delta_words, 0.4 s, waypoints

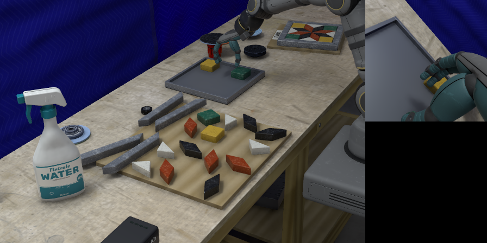R 108 729 1667, 1 100 1, -82 0 57, 53, tips 13 6 104, 20 72 105, 5 72 105. Base. Camera 802, -2 49 87, 100 4 0

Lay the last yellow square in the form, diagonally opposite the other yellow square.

R left 75 up 3 near 132 ccw 1 open 1t500500500i500500500m500500500 B500500500
